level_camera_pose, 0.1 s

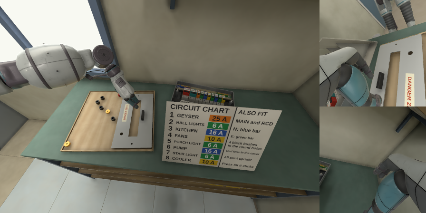R 565 214 245, 0 100 0, 54 0 84, 119, tips 21 -14 152, 30 130 154, 6 130 155. L -146 503 426, 19 97 17, -64 0 77, 30, tips 21 -23 153, 22 -93 155, 8 -54 93. Base. Head 3 52. Camera 623, 0 79 62, 100 0 0
R641554311500600500554500584119t500500500i500500500m500500500 L464626357519597517436500577030t500500500i500500500m500500500 B500500500 E500500

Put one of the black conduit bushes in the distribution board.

R641553311500600500554500584119 L447631351518597513442500582030m500499500
